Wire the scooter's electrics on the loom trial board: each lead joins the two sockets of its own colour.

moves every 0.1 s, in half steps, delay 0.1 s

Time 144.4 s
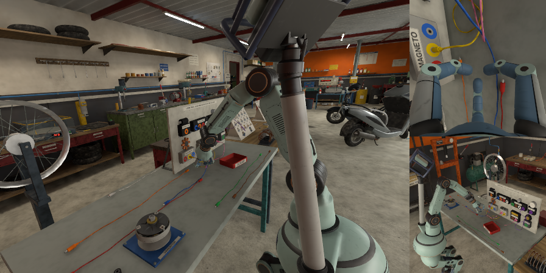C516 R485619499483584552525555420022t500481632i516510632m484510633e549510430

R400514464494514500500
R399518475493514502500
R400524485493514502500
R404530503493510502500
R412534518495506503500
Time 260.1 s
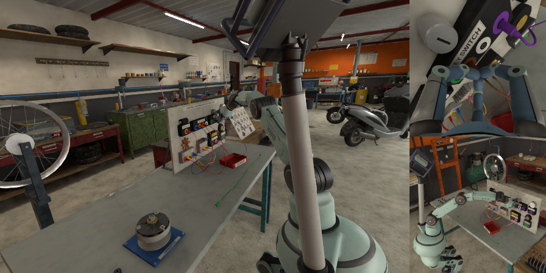C516 R521577595447568550566570474002t500495629i508506633m490506632e569538478

hold
hold
R496506501502500501500
R503506497
R503504497
hold
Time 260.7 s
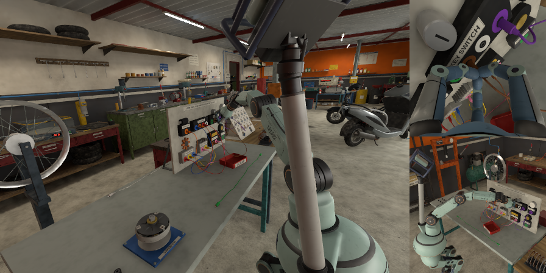C516 R522578594447568550566571475001t500494630i508504633m491504633e569536477

Rt500502499i490495493m510495494
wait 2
Rt500501499i492497494m507497494
R498502501t500493501i501502497m499502497
R500500500t500484503i511508499m490508499
R505496497t500482503i514510500m487509500
R511492491t500486502i513508501m488508501
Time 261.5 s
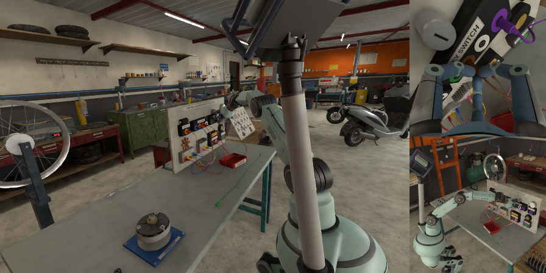C516 R522577594447568550566571475028t500477633i518510632m482510632e569535476

R518486480499500502500t500495500i507504501
R515476461499500504500m497502500
R509470442502502509500
R493470426505506512500
R480472414506510514500
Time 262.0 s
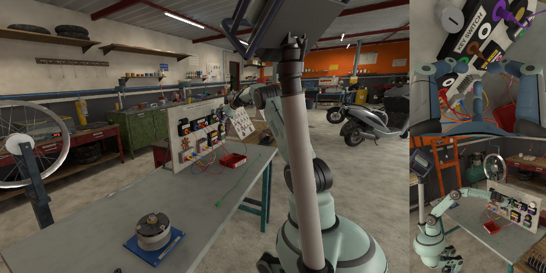C516 R524571582444563553561575475036t500474633i523513633m477513632e570521462

R468474406508512515500
R465480408509512513500
R463482407509512511500
R459484408511512507500
R456484411509512505500
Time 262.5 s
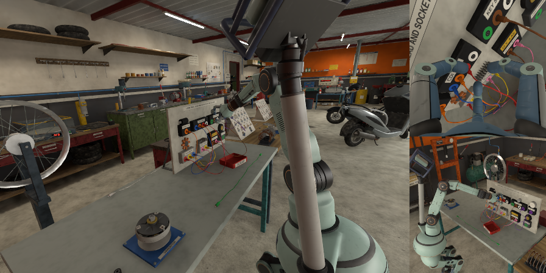C516 R515564557444551566549584477036t500474633i523513633m477513632e569505435

R456484411507512504500
R456486411505510504500
R456486411504508501500
R457486416500508500500
R462490425498506499500
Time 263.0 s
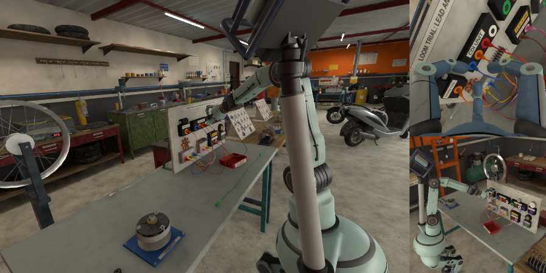C516 R503559533450546573545586476036t500474633i523513633m477513632e573499415

R467492439500504500500
R477494456498502499500
R488500476
hold
hold
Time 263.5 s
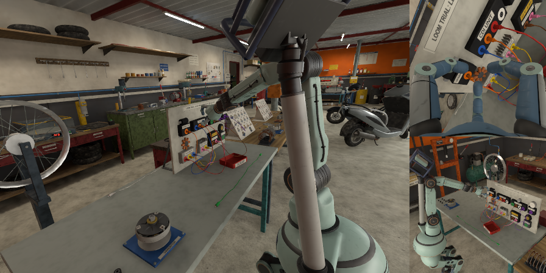C516 R498558522452546574544586475036t500474633i523513633m477513632e577498410

R499500502
hold
hold
R500500500500500500500
B500503499
B500508499
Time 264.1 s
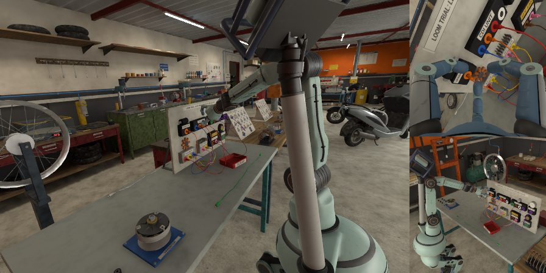C516 R498558523452546574544586475036t500474633i523513633m477513632e577498410

B501513500
B502518501
B503524500
B503528500
B503531500
